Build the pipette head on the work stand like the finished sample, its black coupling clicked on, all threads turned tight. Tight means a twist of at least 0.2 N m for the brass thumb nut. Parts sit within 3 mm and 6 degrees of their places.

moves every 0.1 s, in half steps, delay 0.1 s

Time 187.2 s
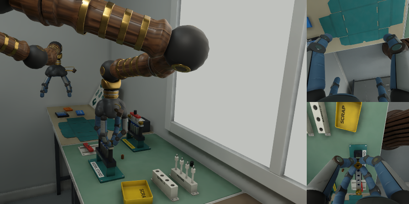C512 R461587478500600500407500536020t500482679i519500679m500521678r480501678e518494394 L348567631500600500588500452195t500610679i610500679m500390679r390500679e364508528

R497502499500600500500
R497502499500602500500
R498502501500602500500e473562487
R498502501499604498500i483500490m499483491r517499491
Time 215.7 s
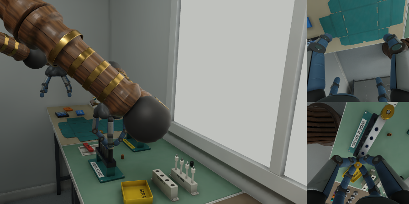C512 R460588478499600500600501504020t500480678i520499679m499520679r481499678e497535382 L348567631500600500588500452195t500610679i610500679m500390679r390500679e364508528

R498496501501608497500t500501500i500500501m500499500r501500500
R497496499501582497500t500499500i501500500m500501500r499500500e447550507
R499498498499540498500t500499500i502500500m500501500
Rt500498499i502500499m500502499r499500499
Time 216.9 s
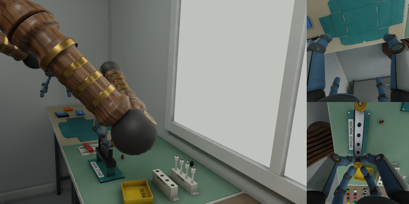C512 R460588478501600500600499495031t500475678i526500679m499526679r475500679e494539382 L348567631500600500588500452195t500610679i610500679m500390679r390500679e363508528

R499498498499392503500
R497498497499392503500e554424517
R497498499500392500500
R497498499500392500500
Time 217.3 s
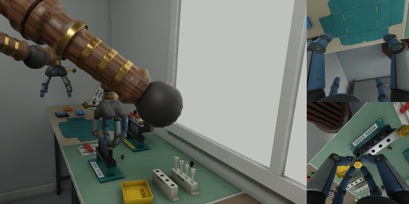C512 R461588478501600500571499570031t500475678i526500679m500526679r475500679e506522385 L348567631500600500588500452195t500610679i610500679m500390679r390500679e364507528

R497498499499394503500e539430523
R497498499499396503500
R497496499500398500500
R497498499500398500500e527434528
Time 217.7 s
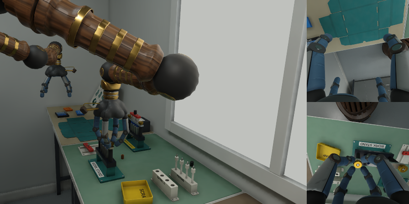C512 R460588478500600500509500600031t500475678i526500679m500526679r475500679e512511388 L348567631500600500588500452195t500610679i610500679m500390679r390500679e364508528

R497498499500396500500
R499498498500396500500
R497496499498398501500
R497496499498398501500e514438533
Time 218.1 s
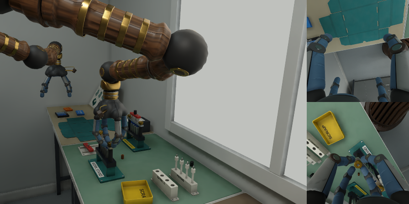C512 R461588478501600500435500576031t500475678i526500679m500526679r475500679e517496393 L348567631500600500588500452195t500610679i610500679m500390679r390500679e364508528

R497498499500398500500
R497498499500400500500t500499501i499500500m500499500
R497498499500402500500t500504501i494500500m500495500r505500500
R497498499500400500500e505444533
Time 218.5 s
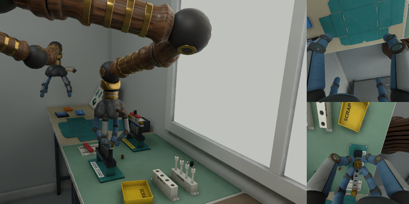C512 R460587478501600500400501500030t500475679i525500679m500525679r475500679e520481401 L348567631500600500588500452195t500610679i610500679m500390679r390500679e364507528

R498498496500422500500t500506500i494500500m500495500r505500500
R497496499500462500500t500506500i494500500m500494500r505500500
R497498499t500506500i499500499m500499500r501500500
Rt500505497i491500495m500492496r507500496
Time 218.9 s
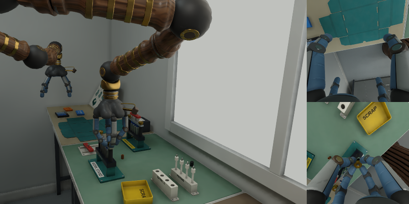C512 R460587478501600500407501464022t500480680i521500681m500522680r479500680e520475404 L348567631500600500588500452195t500610679i610500679m500390679r390500679e364507528

Rt500510493i484500490m500485490r514500491
Rt500513491i478499487m501478487r520500488
R497498499500500500500i480499488m501480488
R497496499500522500500i480499489
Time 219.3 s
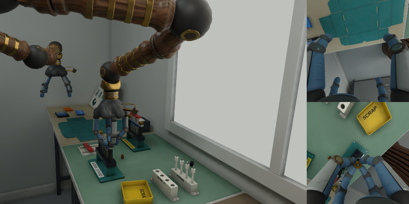C512 R460588478500600500407500464020t500481679i519501679m500520679r480500678e520475404 L348567631500600500588500452195t500610679i610500679m500390679r390500679e364507528

R497496499500562500500r518501490
R497496499500590500500i480501489r518500490
R497496499500600500500
R497496499502600499500e492552480
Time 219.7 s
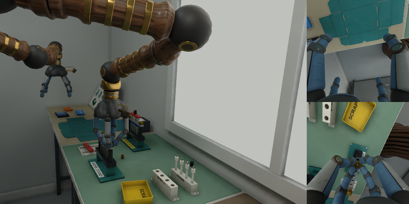C512 R461588478500600500403500523020t500481678i520500679m501520679r481501678e520485399 L348567631500600500588500452195t500610679i610500679m500390679r390500679e364507528

R497496499502600499500m498481489r518498490
R497496499500600500500
R497496499500602500500
R497496499500604500500e482558483
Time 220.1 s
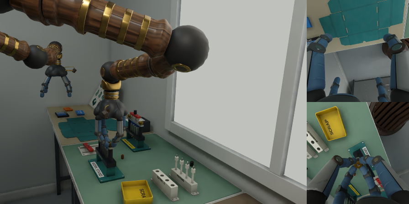C512 R460588478500600500438500579020t500481678i520499679m501520679r481501678e518494394 L348567631500600500588500452195t500610679i610500679m500390679r390500679e364507528

R497496499499604498500i480503488m497481489
R497496499499604498500i480504489m496481489r517497491
R498496501502604499500
R498496501502604499500i480507489m492481490r516493491e470564484
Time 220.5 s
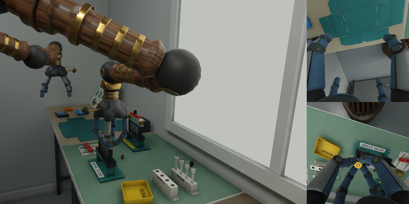C512 R461588478500600499513501599019t500481679i520497679m504520678r482504678e513508389 L348567631500600500588500452195t500610679i610500679m500390679r390500679e364508528

R498496501501606497500i480510489m490481490r516491491
R500496500499606498500i481514489m487482490r517487490
R500496500502606499500t501513493i482517490m485482490r517486490e459568489
R500498500502606499500
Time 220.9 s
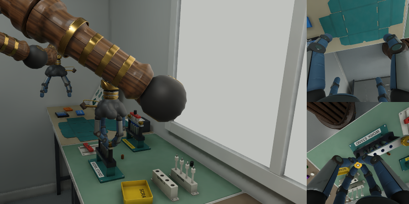C512 R460588478500600500585500552019t500481679i518495678m505519678r480505678e503527383 L348567631500600500588500452195t500610679i610500679m500390679r390500679e363508528

R501498497499606498500t501513493r518485490
R500498496499594498500t501513493m486483490r519484489e452558500
R498498496499554498500
hold
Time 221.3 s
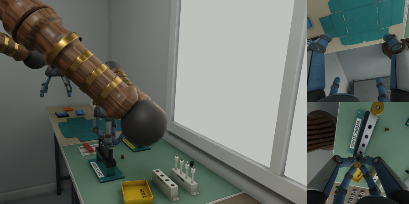C512 R461587478500600500600500492020t500479679i518505679m502519678r479501679e494538382 L348567631500600500588500452195t500610679i610500679m500390679r390500679e364508528

Rt501515492i483502490m488484490r519489489
hold
Rt501510495i489501494m496490495r513496494
Rt500502499i497501499m502498499r503498499
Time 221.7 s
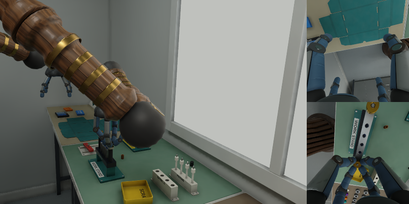C512 R461587478500600500600500492019t500479679i518505679m495518678r480501679e494538382 L348567631500600500588500452195t500610679i610500679m500390679r390500679e364508528

Rt500499500i500501500m504501501r499500500
R497500499500502500500t500499500i500501500m504502500r498499500
Rt500498500i501501499m504502500r497499500
Rt500498500i501501499m503502500r497499500
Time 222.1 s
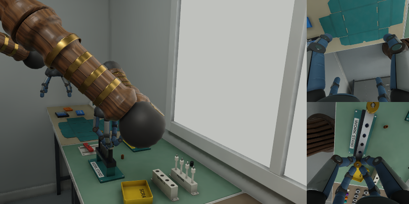C512 R461587478500600500600500491024t500477680i521505680m500521679r478501679e494539382 L348567631500600500588500452195t500610679i610500679m500390679r390500679e364508528

Rt500495499i506499499m502506500r495499500
Rt500497499i507497499m500505500r497499500
Ri505496500m499504500
hold
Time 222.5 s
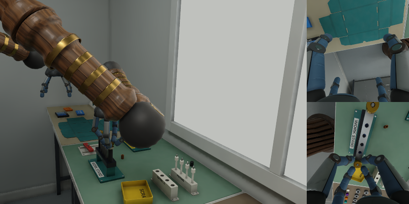C512 R461588478500600500600500491033t500473679i526503678m502525679r474500679e494539382 L348567631500600500588500452195t500610679i610500679m500390679r390500679e364508528

R497492499m499501500
R497474499i500499500e525470514
R494452507502496499500t500499500i500499500m499501500r499500500e551438529
R485436526500488500500e563416559
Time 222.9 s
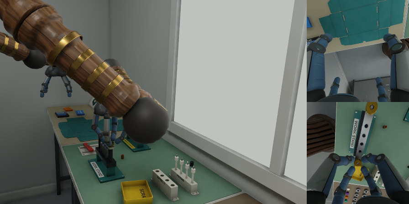C512 R460584478500600500600500491034t500473679i527501679m501527679r474500679e496536383 L348567631500600500588500452195t500610679i610500679m500390679r390500679e364508528

R474432543500480500500e554418584
R465446562500472500500e550404601
R460466570500468500500e539398612
R459480575500466500500e515428606
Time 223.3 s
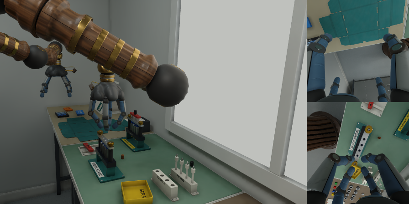C512 R455571489501600500600499509035t500472679i527500679m500527679r473500679e508517399 L348567631500600500588500452195t500610679i610500679m500390679r390500679e364508528

R457496576501466502500e491468594
R458512573501466502500
R464530564501470502500
R472556548503478501500
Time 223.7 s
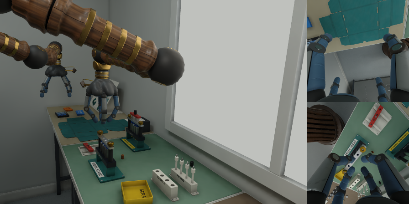C512 R446572506501600499594500534035t500472679i527500679m500527679r473500679e508507420 L348567631500600500588500452195t500610679i610500679m500390679r390500679e364508528

R482570531502486499500e478526526
R494564511502492499500e485522510
R498548501503488501500t500501500i499500500m500499500r501500500e493516499
R498524496503464501500t500504498i494500497m500494497r507500497e503496501
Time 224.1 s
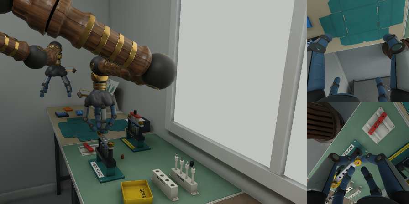C512 R443586512500600499590500543035t500472679i527500679m500527679r473500679e503511428 L348567631500600500588500452195t500610679i610500679m500390679r390500679e364508528

R500506496502440499500t500503500i497500500m500497500r504500500e508474510
R501498497500432500500t500504500i496500500m500496500r504500500
R499498498500438500500t500503501r502500501
R497498499500466500500t500504501i496500501m500497501r504500501
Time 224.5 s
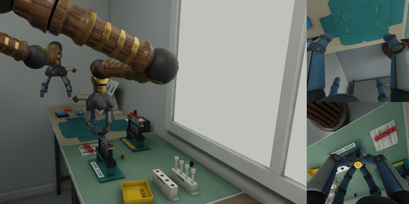C512 R443588512500600500563500577027t500477679i523500678m500523678r478500679e505507428 L348567631500600500588500452195t500610679i610500679m500390679r390500679e364507528

R499498498500490500500t500504500i496500500m500496500r505500500
Rt500501500i495500500m500496500r500500499
Rt500504498i495500497m500496498r506500497
R499500498500514500500t500508496i489500494m500490495r511500494
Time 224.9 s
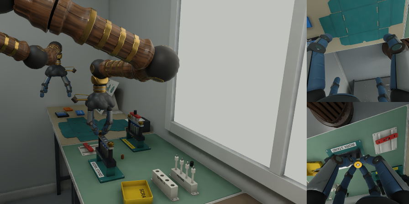C512 R443587512500600500555500583023t500478680i522500680m500521679r479500679e505505429 L348567631500600500588500452195t500610679i610500679m500390679r390500679e364508528

R499500498500552500500t500511494i486500491m500487492r515500492e491520499
R499498498500584500500i485500492m500486492r515500492
R499498498500596500500t500511494i484501491m498485492r516498492e481548490
R499498498502600499500t500509495i487504493m495489494r513495494
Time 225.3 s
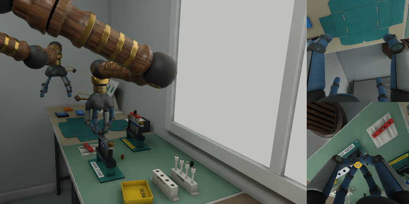C512 R443588512500600500586500551020t500480679i520496678m504519678r481504678e504510427 L348567631500600500588500452195t500610679i610500679m500390679r390500679e364508528

R498498501502602499500i486508493m492488494r512492494e477550490
R499496498500604500500t500511494i486512492m489487493r514488492
R498498496499604498500t500513493i484513491m487485491r517484490e470552491
R498498496501604497500i484512491r518484490
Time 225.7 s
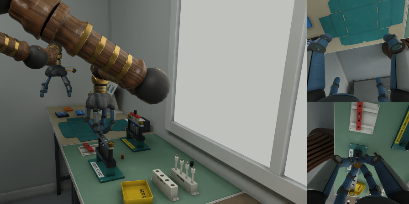C512 R443587512500600500597500476019t500480678i518495677m505519677r481507678e499521424 L348567631500600500588500452195t500610679i610500679m500390679r390500679e364508528

R498498496501578497500i484513491m488485491r518483489e474538493
R497498497500536500500i484509491m491486493
Ri484510491m491487493
hold
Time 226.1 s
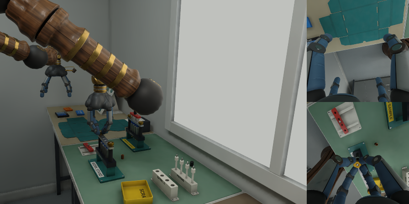C512 R443587512500600500577500437020t500479679i519498678m503518677r480503679e494529422 L348567631500600500588500452195t500610679i610500679m500390679r390500679e364507528

Ri484507490m493486492r519491489
Rt500507497i492504496m496493497r509496496
Rt500499500i500499500m500499500r500501500
Ri501500500m499501500r499500500
Rt500498500i501501500m499502500r498499500
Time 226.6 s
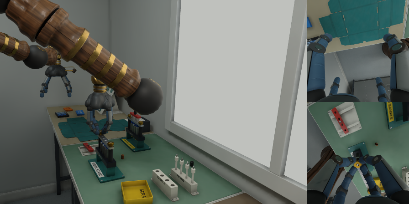C512 R443587512500600500578500437021t500479679i520497678m504519678r480503679e494529422 L348567631500600500588500452195t500610679i610500679m500390679r390500679e364507528

Rt500498500i502502500m498502500r498499500
Rt500497500i503502500m499503500r497499500
Rt500497500i504501500m499504500r496499500
hold
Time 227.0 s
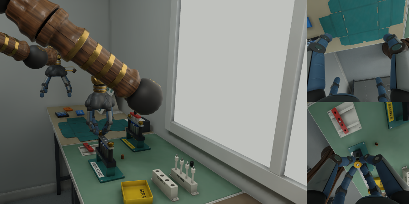C512 R443587512500600500577500437026t500476679i523498679m503522678r477503679e494529422 L348567631500600500588500452195t500610679i610500679m500390679r390500679e364507528

Ri502501500m499502500r497499500
Ri501501500m498502501r498499500
R499486498r499498500
R500466496
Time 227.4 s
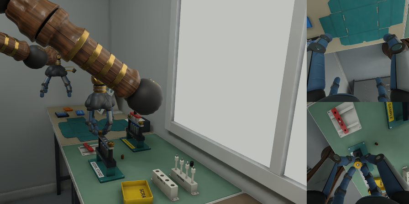C512 R443587512500600500577500437031t500474679i525499678m502525678r474502679e494529422 L348567631500600500588500452195t500610679i610500679m500390679r390500679e364507528

R506446483502494499500t500499500i502501501m499502501r499499500e518478501
R515432464500484500500i502501500m499502500e531466485
R526436446500476500500e536466466
R535454432500470500500e536472446
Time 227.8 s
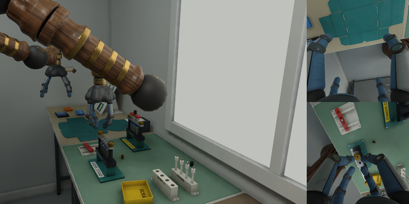C512 R445575507500600501582500443034t500473679i527500679m500527679r473500679e500523417 L348567631500600500588500452195t500610679i610500679m500390679r390500679e364507528

R537474422498468501500e539470432
R539486421498466501500e549442430
R540502423497466499500e543444426
R538518424497468499500e525470419
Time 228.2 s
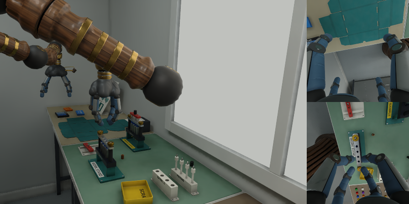C512 R453570493500600501593500462035t500473679i527500678m500527679r473500679e507517405 L348567631500600500588500452195t500610679i610500679m500390679r390500679e364508528

R530540436498472501500e509494427
R521562455498480501500e499510444
R509568475498490501500e492518469
R503556490500496500500t500502499r501500499e491518489
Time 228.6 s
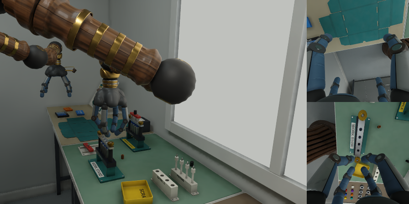C512 R460579479500600500598500482035t500473679i527500678m500527679r473500679e511514388 L348567631500600500588500452195t500610679i610500679m500390679r390500679e363508528

R499536498500472500500t500503499i499500500m500498500r503500499e502496506
R497512499500434500500t500506497i494500497m500493497r507500497e518462518
R497498499499410498500t500501499i499500499m500498499r501500499e527440528
R497496499500402500500t500504499i494500498m500494498r505500498
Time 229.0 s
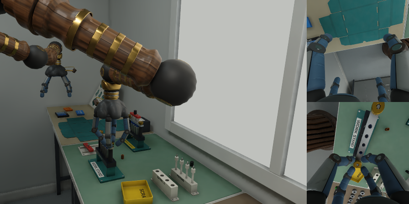C512 R461588478500600500600500508030t500476678i526500678m500525678r475500678e512512387 L348567631500600500588500452195t500610679i610500679m500390679r390500679e364508528

R497498499500402500500t500506497i491500496m500492496r508500496e522440528
R497498499500402500500t500511495i485500493m500486493r515500493
R499498498500428500500i487499493m500487493r513500493
R497498499500468500500i487498493m501489494
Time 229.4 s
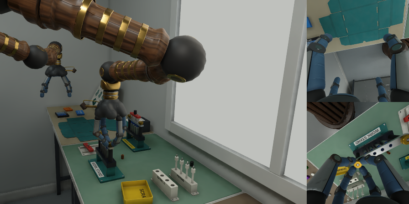C512 R461588478501600500568499574021t500479677i521502676m499520676r480499675e517499392 L348567631500600500588500452195t500610679i610500679m500390679r390500679e364508528

Ri488496494m503489494r511503494
Rt500509495i489495494m504489494r511504494
Ri489494494m505489494r511505494
R499498498500528500500e497510499
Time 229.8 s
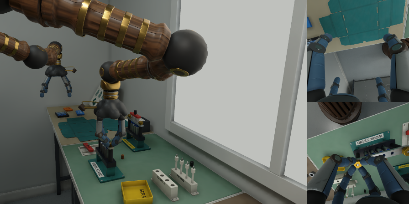C512 R460588478501600500557499582020t500480677i520503675m497519675r481498675e517497393 L348567631500600500588500452195t500610679i610500679m500390679r390500679e364508528

R499498498500570500500
R499498498500596500500
R497498499500602500500e475566482
R497498499502604499500i486501493m497490495r509498495
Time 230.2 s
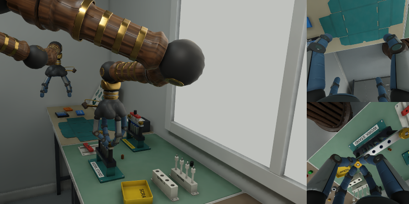C512 R461587478500600500587500549020t500479677i521497676m503519675r482503675e515504390 L348567631500600500588500452195t500610679i610500679m500390679r390500679e364508528

R497498499502604499500i487504493m495490495r509495495e470564484
R498500501500604500500i488507494m493491495r508492496
R497500499500606500500i492509496m492493497r506491498e459570491
R497504497499592498500t500503499i501509501m492501501r501489500
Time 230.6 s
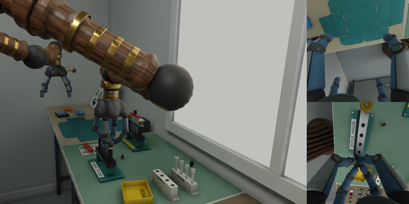C512 R461587478500600500596500473015t500481676i516494673m505516674r483506674e508519385 L348567631500600500588500452195t500610679i610500679m500390679r390500679e363507528

R497508497499550498500t500497502i504504502m496504502r498494501
hold
hold
hold
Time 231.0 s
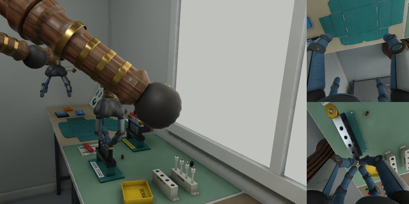C512 R460586478500600500576500435015t500485674i517500674m500519675r482500675e503527383 L348567631500600500588500452195t500610679i610500679m500390679r390500679e363507528

Rt500495503r499500501
Rt500493504i504500502m500503501r497500502
R499506498500482500500t500490505i506500503m500505503r494500503
R499508498500440500500t500489505i506500503m500506503r493500503e528456515
R499506498499404498500t500491504r494500502e542430524
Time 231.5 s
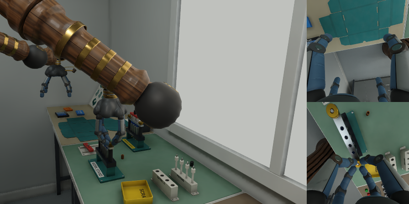C512 R460587478500600500579500439020t500482675i522500676m500521676r479500676e503526383 L348567631500600500588500452195t500610679i610500679m500390679r390500679e363507528

R497500499499392498500
R497496497498394501500t500499501i501500501r499500501e537430526
R497496497498396501500
R497498499500396500500t500504500i498500501m500498501r502500501e527434528
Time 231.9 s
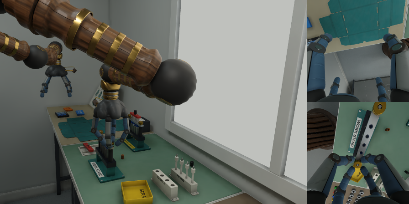C512 R461588478501600500599499511033t500473679i525500678m500525678r474500678e512511388 L348567631500600500588500452195t500610679i610500679m500390679r390500679e364508528

R498498501501396502500t500506499i495500500m500496500r505500500
R497498499499404503500t500506500i494500500m500495500r506500500e519440527
R497498499500442500500t500505500i494500500m500494500r506500500
R497498499500480500500t500499500i499500500m500495500r506500500
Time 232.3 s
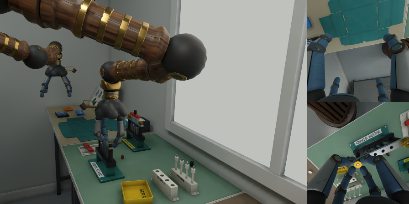C512 R461588478500600500564500577025t500478679i522500679m500522679r477500679e517497393 L348567631500600500588500452195t500610679i610500679m500390679r390500679e364508528

Rt500502499i498499499m501499500r502500499
R499500498t500507496i491499495m501493495r509500495
R499500498500508500500t500512495i485499492m501487493r513500492
R497500499500546500500t500511495i484499492m500487493r514500493
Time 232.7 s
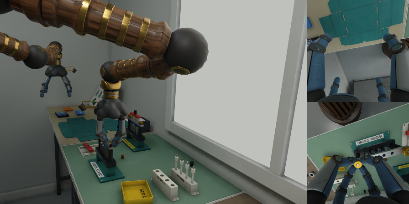C512 R461588478500600500556500583022t500479679i521501680m500520679r480500679e517496393 L348567631500600500588500452195t500610679i610500679m500390679r390500679e364508528

R497498499500584500500t500512494i482499491m500485492r515500492e483552485
R497498499502600499500t500512494i481501490m499484491r516498491
R497498499501604497500t500511494i483504491m496485492r514495492e474564485
R499498498499606498500t500512494i483508491m492485492r514491492
